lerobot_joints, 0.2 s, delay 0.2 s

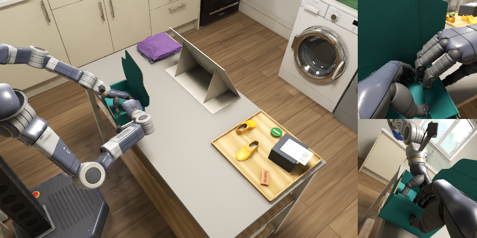R joints 53 46 -79 70 112 -66 -86, 495 -99 63, 7 49 -87, 13 86 49, 27, tips 16 27 123, 21 67 125, 4 70 125, -12 69 121, -28 69 109. L joints 28 49 -95 85 24 -40 80, 508 -65 32, -4 -53 -85, -100 8 0, 62, tips 15 -9 124, 21 -86 126, 4 -85 126, -12 -86 122, -27 -88 109. Torso joints 601. Base. Camera 142 -994 1111, 38 53 -76, 81 -59 0
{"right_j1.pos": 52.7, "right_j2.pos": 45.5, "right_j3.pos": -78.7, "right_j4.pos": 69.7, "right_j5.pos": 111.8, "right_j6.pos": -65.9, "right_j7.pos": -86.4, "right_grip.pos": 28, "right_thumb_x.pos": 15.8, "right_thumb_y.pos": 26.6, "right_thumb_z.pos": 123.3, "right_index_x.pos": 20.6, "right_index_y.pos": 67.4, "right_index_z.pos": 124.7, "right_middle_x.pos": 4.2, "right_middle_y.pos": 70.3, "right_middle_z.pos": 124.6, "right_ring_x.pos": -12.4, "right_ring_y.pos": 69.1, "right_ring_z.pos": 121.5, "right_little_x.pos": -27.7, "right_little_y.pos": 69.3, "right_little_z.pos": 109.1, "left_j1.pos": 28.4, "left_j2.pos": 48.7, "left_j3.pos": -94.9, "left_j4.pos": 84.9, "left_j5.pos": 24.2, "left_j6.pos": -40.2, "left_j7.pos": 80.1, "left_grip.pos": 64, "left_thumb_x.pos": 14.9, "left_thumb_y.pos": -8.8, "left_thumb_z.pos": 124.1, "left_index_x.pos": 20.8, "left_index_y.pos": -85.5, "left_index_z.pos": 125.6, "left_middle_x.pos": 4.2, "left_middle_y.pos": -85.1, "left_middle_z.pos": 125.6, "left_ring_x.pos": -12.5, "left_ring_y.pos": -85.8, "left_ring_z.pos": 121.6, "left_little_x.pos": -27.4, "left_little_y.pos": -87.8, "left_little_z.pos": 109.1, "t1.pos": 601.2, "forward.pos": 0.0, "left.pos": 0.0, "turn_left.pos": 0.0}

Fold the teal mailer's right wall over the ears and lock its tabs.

{"right_j1.pos": 52.9, "right_j2.pos": 44.7, "right_j3.pos": -78.1, "right_j4.pos": 67.9, "right_j5.pos": 114.7, "right_j6.pos": -67.2, "right_j7.pos": -89.6, "right_grip.pos": 11, "right_thumb_x.pos": 15.7, "right_thumb_y.pos": 31.4, "right_thumb_z.pos": 122.5, "right_index_x.pos": 20.6, "right_index_y.pos": 65.5, "right_index_z.pos": 124.7, "right_middle_x.pos": 4.2, "right_middle_y.pos": 68.7, "right_middle_z.pos": 124.6, "right_ring_x.pos": -12.4, "right_ring_y.pos": 68.9, "right_ring_z.pos": 121.5, "right_little_x.pos": -27.7, "right_little_y.pos": 68.1, "right_little_z.pos": 109.0, "left_j1.pos": 27.7, "left_j2.pos": 48.6, "left_j3.pos": -94.7, "left_j4.pos": 84.4, "left_j5.pos": 24.0, "left_j6.pos": -40.1, "left_j7.pos": 80.3, "left_grip.pos": 65, "left_thumb_x.pos": 14.6, "left_thumb_y.pos": -7.8, "left_thumb_z.pos": 125.0, "left_index_x.pos": 21.2, "left_index_y.pos": -84.4, "left_index_z.pos": 125.7, "left_middle_x.pos": 4.1, "left_middle_y.pos": -84.3, "left_middle_z.pos": 125.0, "left_ring_x.pos": -12.5, "left_ring_y.pos": -85.9, "left_ring_z.pos": 121.5, "left_little_x.pos": -27.5, "left_little_y.pos": -87.6, "left_little_z.pos": 109.2, "t1.pos": 601.4, "forward.pos": 0.0, "left.pos": 0.0, "turn_left.pos": 0.0}
